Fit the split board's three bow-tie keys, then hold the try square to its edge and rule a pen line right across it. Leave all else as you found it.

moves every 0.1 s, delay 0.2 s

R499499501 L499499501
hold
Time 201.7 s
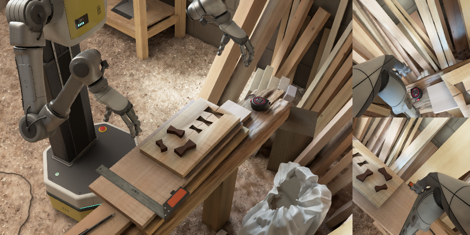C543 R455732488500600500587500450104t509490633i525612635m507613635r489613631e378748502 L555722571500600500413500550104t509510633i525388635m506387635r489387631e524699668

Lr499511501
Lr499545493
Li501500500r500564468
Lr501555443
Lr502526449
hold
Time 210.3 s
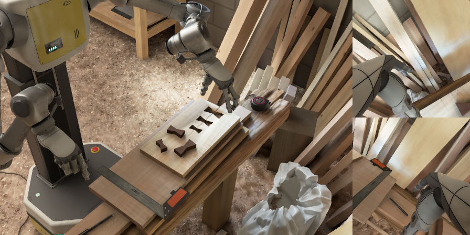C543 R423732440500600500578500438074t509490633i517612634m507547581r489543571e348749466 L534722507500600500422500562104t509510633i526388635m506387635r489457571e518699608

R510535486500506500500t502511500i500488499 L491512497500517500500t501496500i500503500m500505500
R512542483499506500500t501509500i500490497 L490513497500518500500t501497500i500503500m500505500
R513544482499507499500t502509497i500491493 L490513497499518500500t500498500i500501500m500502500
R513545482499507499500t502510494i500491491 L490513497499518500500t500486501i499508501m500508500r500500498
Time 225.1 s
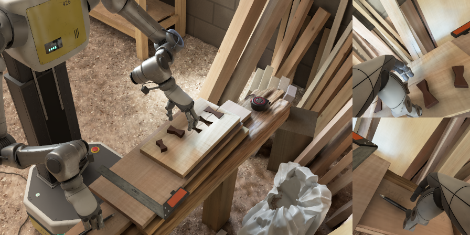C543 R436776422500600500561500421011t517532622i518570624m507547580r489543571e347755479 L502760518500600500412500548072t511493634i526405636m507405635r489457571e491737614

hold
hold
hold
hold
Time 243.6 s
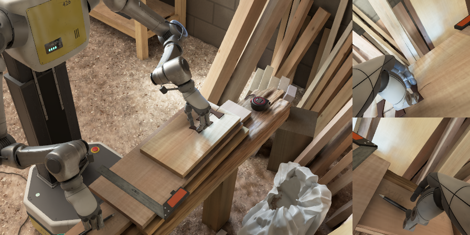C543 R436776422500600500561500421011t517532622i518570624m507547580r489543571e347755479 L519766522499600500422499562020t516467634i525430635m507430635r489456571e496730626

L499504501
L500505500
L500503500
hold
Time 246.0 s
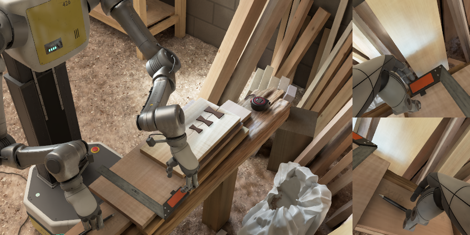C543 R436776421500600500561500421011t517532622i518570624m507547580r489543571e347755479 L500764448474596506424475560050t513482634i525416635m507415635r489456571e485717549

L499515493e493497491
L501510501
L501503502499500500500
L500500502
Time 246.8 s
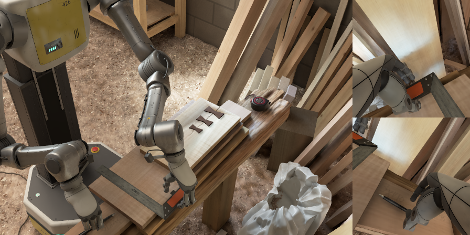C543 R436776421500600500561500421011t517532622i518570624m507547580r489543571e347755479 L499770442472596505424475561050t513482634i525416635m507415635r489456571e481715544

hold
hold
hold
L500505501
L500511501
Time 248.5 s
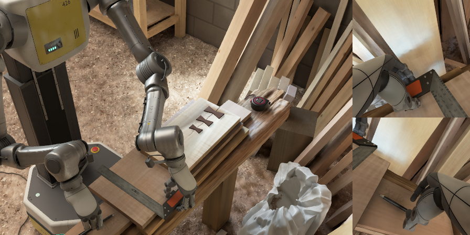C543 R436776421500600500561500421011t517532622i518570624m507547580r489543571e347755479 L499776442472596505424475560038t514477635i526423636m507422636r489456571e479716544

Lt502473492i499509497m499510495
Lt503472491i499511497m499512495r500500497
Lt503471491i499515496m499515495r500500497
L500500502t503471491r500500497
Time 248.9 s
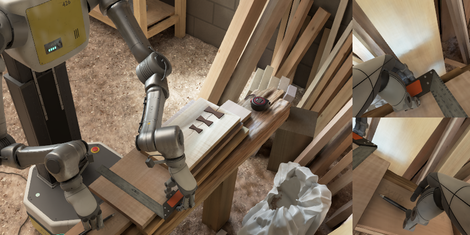C543 R436776421500600500561500421011t517532622i518570624m507547580r489543571e347755479 L499776442472596505424475560036t514475634i526423635m507422635r489456569e479716544

L500495502t503472492r500500497
L500490503t503472492r500499497
L497484509t502472492r500499497
L494481518t502472492r500499497
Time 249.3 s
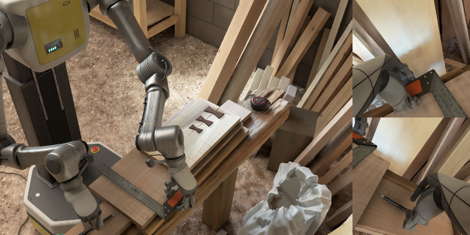C543 R436776421500600500561500421011t517532622i518570624m507547580r489543571e347755479 L499774442472596505424475560036t514475634i526423635m507423635r489456565e480716544

L494479524t502472492r500499497
L496479527t502472492
L505484530t502472492r500499498
L515491533t502472492r500499499
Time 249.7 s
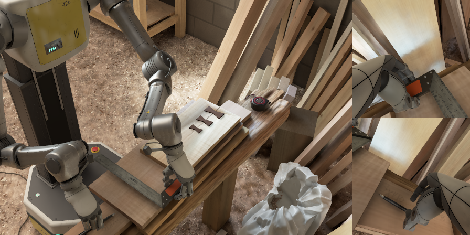C543 R436776421500600500561500421011t517532622i518570624m507547580r489543571e347755479 L497766451473596504424476561036t514475634i526423635m507423635r489455561e485721554

L523496535t502472492e519503529
L526498535t502472492
L527499536t502472492
L527499536t502472492
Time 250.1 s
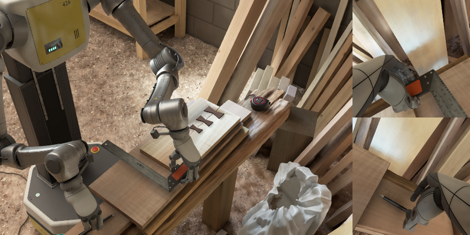C543 R436776421500600500561500421011t517532622i518570624m507547580r489543571e347755479 L506764465473596505424476560036t514475634i526423635m507423635r489454560e493723566

L527499535t502472492
L527499535t502472492
L527499535t502472492
L527499534t502472492e513496528
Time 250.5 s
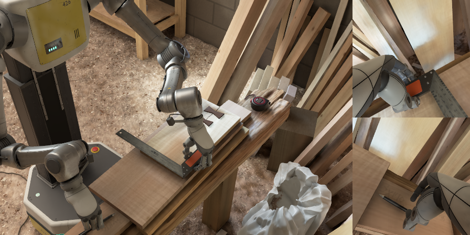C543 R436776421500600500561500421011t517532622i518570624m507547580r489543571e347755479 L517765479473596505424475561036t514475634i526423635m507423635r489454560e498725580

L527499531t502472492e512494525
L528500528t502472492e509494521
L528501524t502472492e508494516
L528502520t502472492e507493512
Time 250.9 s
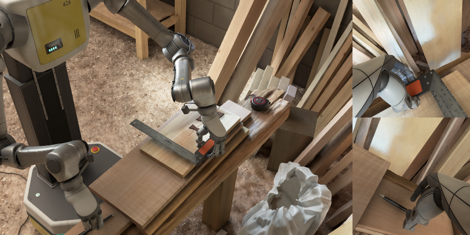C543 R436776421500600500561500421011t517532622i518570624m507547580r489543571e347755479 L529765492472596505424475561036t514475634i526423635m507423635r489454560e503723592

L523502515t502472492
L517501511t502472492
L509500506t502472492
Lt502472492
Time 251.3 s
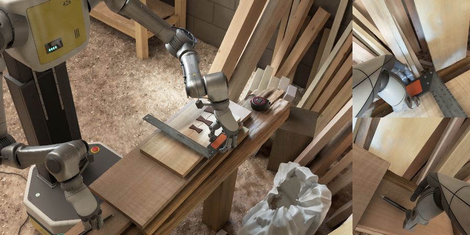C543 R436776421500600500561500421011t517532622i518570624m507547580r489543571e347755479 L539767499472596505425475561036t514475634i526423635m507423635r489454560e505721596

Lt502472492
Lt502472492
Lt502472492
Lt502472492i498515496
L498498500t502472492
L498498499t502472492
Lt502472492
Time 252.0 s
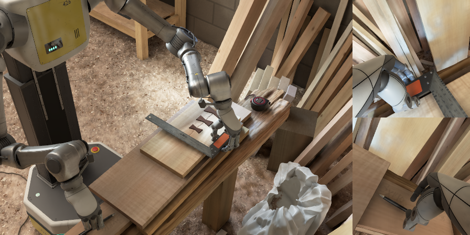C543 R436776422500600500561500421011t517532622i518570624m507547580r489543571e347755479 L540767499472596505424475561036t514475634i526423635m507423635r489454560e505721596

Lt502472492m500514496
Lt502472492
Lt502472492
L499501501t502472492
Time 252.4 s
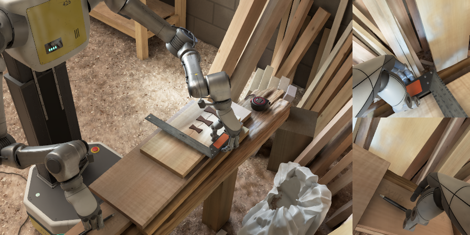C543 R436776421500600500561500421011t517532622i518570624m507547580r489543571e347755479 L540767499472596505424475561036t514475634i526424635m507423635r489454560e505721596

L499506501498500498500t502472492
L499508501t502472492
L498506503499500499500t502472492
L497502503499500499500t502472492
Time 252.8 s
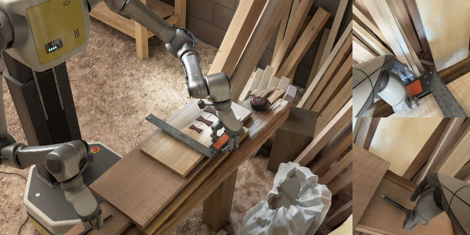C543 R436776421500600500561500421011t517532622i518570624m507547580r489543571e347755479 L540769499474596504424477561036t514475634i526424635m507423635r489454560e504723597

L496501503t502472492
L497502502t501472492m499515495
L498503502t501472492
L498504502t501472492
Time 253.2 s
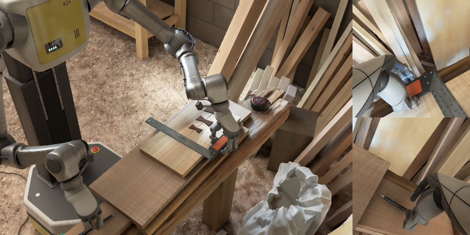C543 R436776422500600500561500421011t517532622i518570624m507547580r489543571e347755479 L539770500475597503424479561036t514475634i526423635m507423636r489454560e503724598

Lt501472492
Lt501472492
Lt501472492
Lt501472492
R500503501 Lt501472492
R500509502500498500500 Lt501472492
R500513503500497500500 Lt501472492
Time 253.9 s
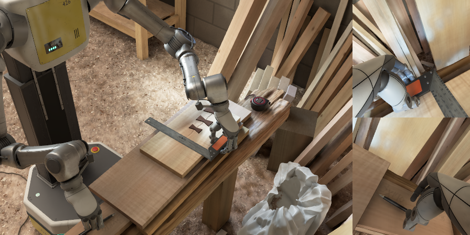C543 R436776421500600500561500421011t517532622i518570624m507547580r489543571e347755480 L539770500475597503424478561036t514475634i526423635m507423636r489454560e503724598

R499512502500497500500 Lt501472492
R499511502 Lt501472492
R499509501 Lt501472492
R500505501 Lt501472492
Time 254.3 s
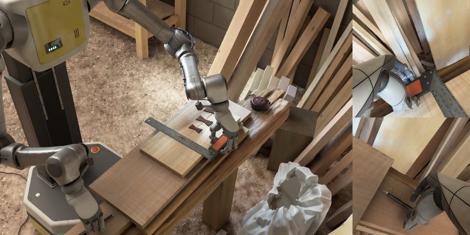C543 R436781422500600500564500423011t517532622i518570624m507547580r489543571e345756481 L539770500475597503424478561036t514475634i526423635m507423636r489454560e503724598

R500503501 Lt501473492
R500503501500500500500 Lt501473492
Lt501473492
Rt500503500i500498501 Lt501473492
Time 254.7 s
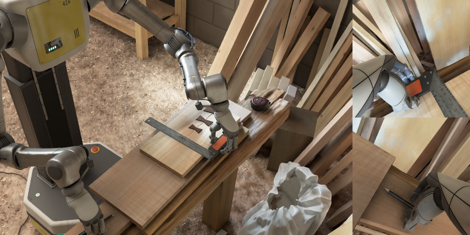C543 R436782422500600500564500423010t517531622i518569623m507547580r489543571e345756481 L539770500475597503424478561036t514475634i526423635m507423636r489454560e503724598

Rt500504500i500497501 Lt501473492
Lt501473492
Rt500504500i500496501 Lt501473492
Rt500504500 Lt501473492
Rt500504500i500496501 Lt501473492
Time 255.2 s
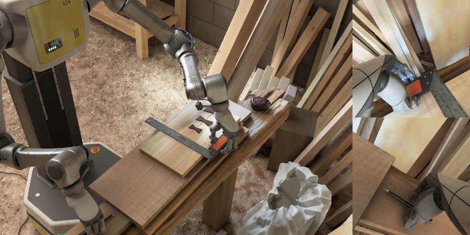C543 R436782422500600499564499423006t517535622i518567623m507547580r489543571e345756481 L539770500475597503424478561036t514475634i526423635m507423636r489454560e503724598

Rt500504500i500496501 Lt501473492
Rt501504501 Lt501473492
Rt501504501i501496501 Lt501473492
Rt501505500i501496501 Lt501473492
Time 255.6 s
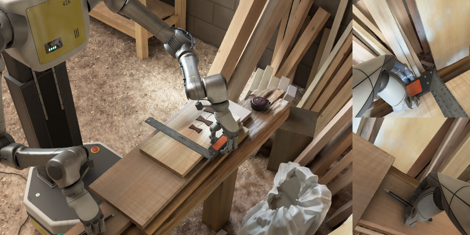C543 R436782422500600499564499423000t518540622i519564623m507547580r489543571e345756481 L539770500475597503424478561036t514475634i526423635m507423636r489454560e503724598

Rt501505500i500496501 Lt501473492
Rt500503499i500498499 Lt501473492
Rt500505498i500496498m500500498r500500498 Lt501473492
Rm500500497r500500497 Lt501473492
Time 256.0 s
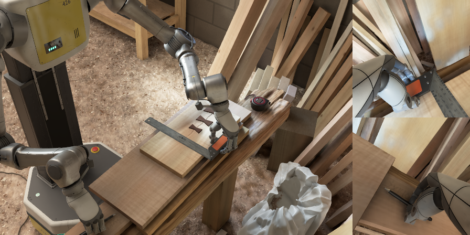C543 R436782422500600500564499423000t518543623i519562624m507547580r489543571e345756481 L539770500475597503424478561036t514475634i526423635m507423636r489454560e503724598

R498501501501500500500t501506498i501495498m500500496r500500497 Lt501473492
R498496501502500498500i501495499m500500497r500500497 Lt501473492
R498492501503500497500 Lt501473492
R499489501502499497500t500505498m500501498r500501498 Lt501473492
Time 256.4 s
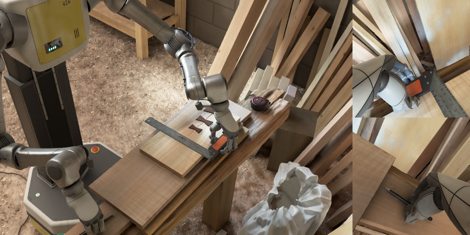C543 R436782422501600501564500423000t518543622i519562623m507547576r489544568e345756481 L539770500475597503424478561036t514475634i526423635m507423635r489454560e503724598

R500485502501498498500 Lt501473492
R502479504499497499500t501506497i501494497m500501498r500501498 Lt501473492
R503472507496495500500t501507497i501493497m500500498r500501498 Lt501473492
R504465510494493501500t501508497m500500497r500501497 Lt501473492
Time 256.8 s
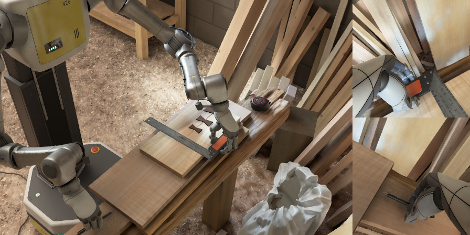C543 R436776423505600503566499425000t518543622i519561624m507548574r489545566e344755480 L539770500475597503424478561036t514475634i526423635m507423636r489454560e503724598

R506462514493491501500t501509496i501492496m500500497 Lt501473492
R510464520492489500500t501510496i501491496m500500497r500501498 Lt501473492
R513472527491487500500 Lt501473492
R516482534491484499500t501510496m500501498r500501498 Lt501473492
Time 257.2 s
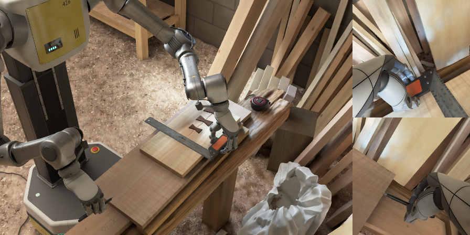C543 R439761428504600492575492434000t518543623i519561623m507548570r489546563e345753476 L539770500475597503424478561036t514475634i526423635m507423636r489454560e503724598

R519490538491483498500t501511496e499500499 Lt501473492
R520495541492483498500 Lt501473492
R520497541492483498500t501511496m500500499 Lt501473493
R520498542492483497500t501510495 Lt501473493
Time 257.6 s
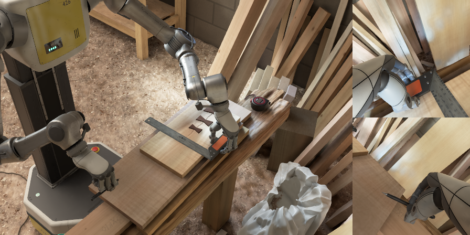C543 R447756443509598480588483456000t518544623i519561624m507549568r489547561e345753475 L539770500475597503424478561036t514475634i526423635m507423636r489454560e503724598

R520498542492483497500 Lt500473492
R519498541492483497500 Lt500473492m500515495
R519498540491483497500 Lt500473492
R520498541491483497500 Lt500473492
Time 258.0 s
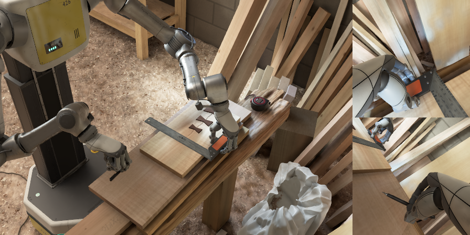C543 R456755460518594471595476481000t518544623i519561624m507549568r489547561e346755478 L539770500475597503424478561036t514475634i526423635m507423635r489454560e503724598

R520498541492483497500t501510495r500500499 Lt500473492
R520497540492483497500t501510495 Lt500473493
R519498540492483497500t501510495 Lt500473493
R519498540492483498500t501510495 Lt501473493
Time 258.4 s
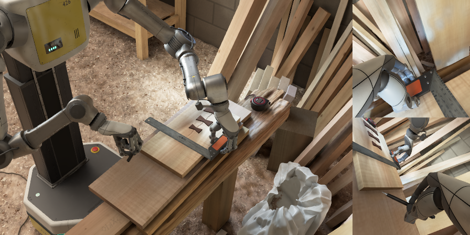C543 R465754477530589465595471509000t518544623i519561623m507549568r489547560e350755478 L539770500475597503424478561036t514475634i526423635m508423635r489454560e503724598

R519498540492483498500t501510495 Lt501473492
R520498540492483497500t501510495 Lt501473492
R520498540492483497500t501510495 Lt501473492
R519497539492483497500t501510496 Lt501473493
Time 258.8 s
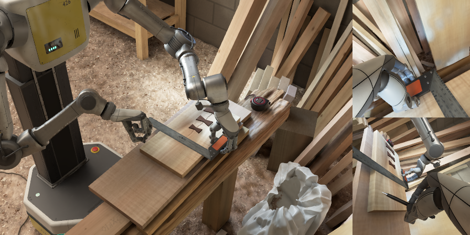C543 R474753494542583462589471535000t518543623i519561623m507549568r489547560e358754477 L539770500475597503424478561036t514475634i526423635m508423635r489454560e503724598

R516498534493485498500t501510496 Lt501473493
R512498526495488499500t501510496 Lt501473493
R508499515497492499500t501510495 Lt501473492
R503499506t501510495 Lt501473492
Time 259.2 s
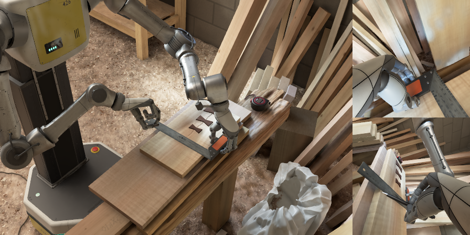C543 R482752508552577463579474556000t518543623i519561623m507549568r489547560e366753476 L539770500475597503424478561036t514475634i526423635m508423635r489454560e503724598

Rt501511495 Lt501473492
Rt501511495 Lt501473493
Rt501510496 Lt501473493
R502504500t501510495 Lt501473493i498516496
R505511501499499501500t501510495 Lt501473493
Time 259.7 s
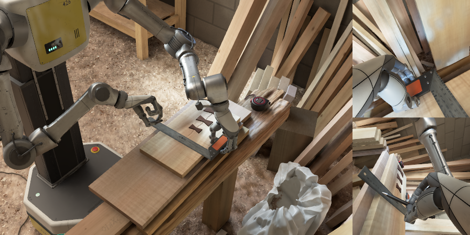C543 R483752510553577464577474559000t518543623i519561623m507549568r489547560e367752475 L539770500475597503424478561036t514475634i526423635m508423635r489454560e503724598

R508515501498498501500t501511495 Lt501473492
R509515501t501510496 Lt501473492
R508512501499499500500t501510496 Lt501473492
R508507502500499500500t501510495 Lt501473493
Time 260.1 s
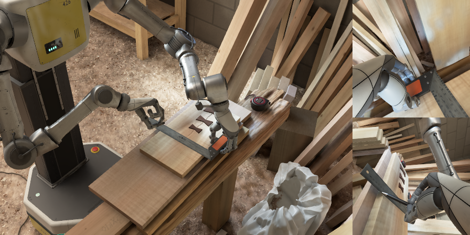C543 R485757510553577464576476560000t518543623i519561623m507549568r489547560e368752475 L539770500475597503424478561036t514475634i526424635m508423635r489454560e503724598

R509502501t501511495 Lt501473493
R510501497t501511495 Lt501473493
R510501494t501510495 Lt501473493
R511501492t501510495 Lt501473492
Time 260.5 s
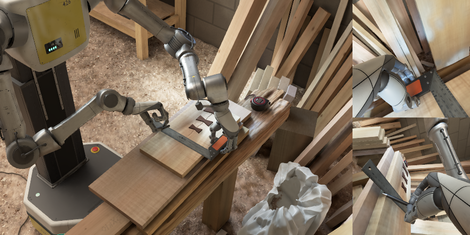C543 R489759510554577464575476561000t518544623i519561624m507549568r489547560e371752476 L539770500475597503424478561036t514475634i526424635m508423635r489454560e503724598

R512500491t501510495 Lt501473492
R514499489t501510496 Lt501473492
R515499487t501510496 Lt501473493
R516500487t501510496i502491495 Lt501473493
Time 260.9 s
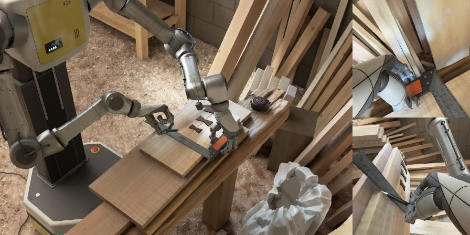C543 R495760507553577464575476561000t518543622i519561624m507549568r489547560e375750473 L539770500475597503424478561036t514475634i526424635m508423635r489454560e503724598

R516499487t501510496 Lt501473493
R516500487t501510496 Lt501473493
R516499487t500510496 Lt502473492
R515499488t500510496 Lt502473492
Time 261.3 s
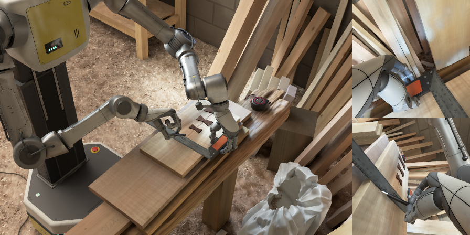C543 R502760501553577464575476561000t518543622i519561624m507549568r489547560e380747470 L539770500475597503424478561036t514475634i526424635m508423635r489454560e503724598

R515499487t500510496 Lt502473493
R515500487t500510496 Lt502473493
R516499487t500510496 Lt502473493
R516499487t500510496 Lt502473493
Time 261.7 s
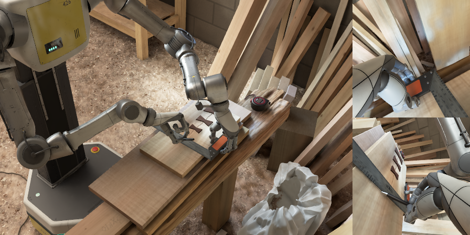C543 R509760495553577464575476561000t518543623i519561624m507549568r489547560e385744468 L539770500475597503424478561036t514475634i526424635m508423635r489454560e503724598

R516499487t500510496 Lt502473493
R515499488t500510496 Lt502473493
R515499488t500510496 Lt502473493
R515499487t500510496 Lt502473493
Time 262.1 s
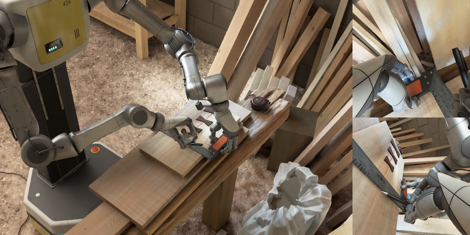C543 R516760490553577464575476561000t518543623i520561624m507549568r489547560e390740466 L539770500475597503424478561036t514475634i526424635m508423635r489454560e503724598

R516499487t500510496 Lt502473493
R516499487t500510496 Lt502473493
R516499487t500510495 Lt502473493
R515499487t500510496 Lt502473493
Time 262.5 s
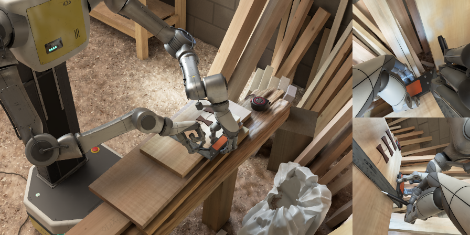C543 R523760484553577464575476561000t518543623i520561624m507549568r489547560e395736464 L539770500475597503424478561036t514475634i526424635m508423635r489454560e503724598

R515499488t500510496 Lt502473493
R516499488t500510496 Lt502473493
R512497488t500510496 Lt502473493
R506491488t500510496 Lt502473493
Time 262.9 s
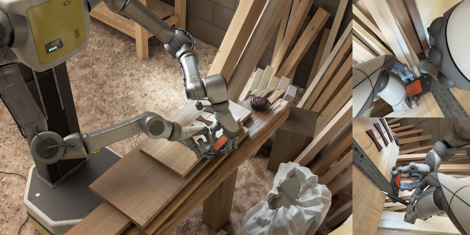C543 R530760478553577464575476561000t518543623i520561624m507549568r489547560e400732463 L539770500475597503424478561036t514475634i526424635m508423635r489454560e503724598

R500487489t500510496 Lt502473493
R497485491t500510496 Lt502473493
R497488493t500510496 Lt502473493
Rt500510496 Lt502473493
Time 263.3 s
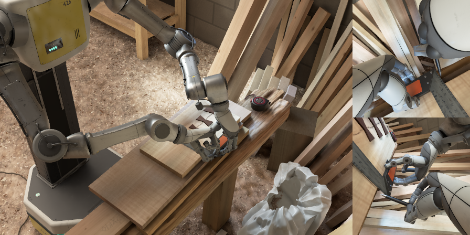C543 R532756474554577464575476561000t518543623i520561623m507549568r489547560e402728459 L539770500475597503424478561036t514475634i526424635m508423635r489454560e503724598

Rt500510496 Lt502473493
Rt500510496 Lt502473493
Rt501510496 Lt502473493
R495498498500501500500t501510496 Lt503473493
R487497494502504501500t501510495 Lt503473493
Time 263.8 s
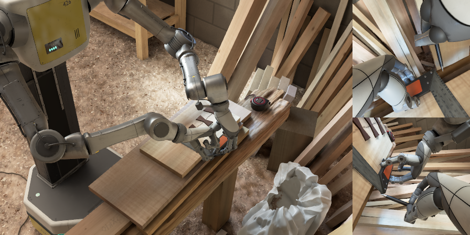C543 R532754472554577464575476561000t518544623i520561623m507549568r489547560e401727458 L539770500475597503424478561036t514475634i526424635m508423635r489454560e503724598

R477495488505507501500t501510495 Lt503473493m498515495
R466493483507511501500t501510496 Lt503473493
R460492480509514501500t501510496 Lt503473493
R459495478510515501500t501510496 Lt503473493
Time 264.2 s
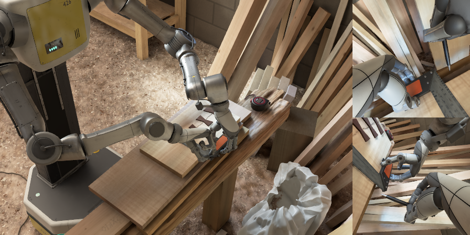C543 R525753469550579464580474554000t518544623i520561623m507549568r489547560e394731456 L539770500475597503424478561036t514475634i526424635m507423635r489454560e503724598

R461498479510515501500t501510496 Lt503473493
R462502480510516502500t501510496 Lt503473493
R464504481510516502500t501510496e474513505 L499502501t503473493m500515495
R465506481510516502500t501510495 L500498500t502473493
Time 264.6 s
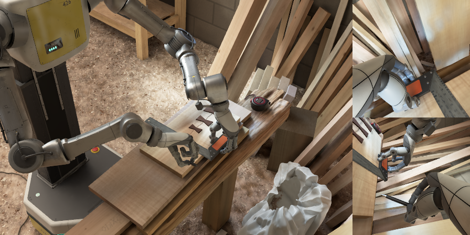C543 R508752460542584466589468532000t518544623i520561623m507549568r489547560e380739457 L539770500475597503424478561036t514475634i526424635m506423635r489454560e503724598

R466507481510516502500 L497494499t502473493
R466507482510516502500 L491488496t503472492i498515496
R465506482510515501500 L481486491t503472492
R464505482510515501500 L470488484t503472492
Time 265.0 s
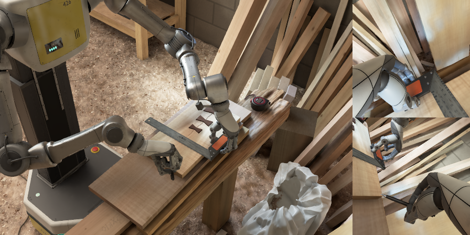C543 R493755452532590471595468505000t518544623i520561623m507549568r489547560e369744461 L539769499475597503424478561036t514476634i526424635m507423635r489454560e503723598

R465506481510516502500 L467493476t503472492
R466507481510516502500 L468497469t503472492
R466508481510516502500 L470499465t503472492
R465507482510515502500 L471499465t503472492e491499466
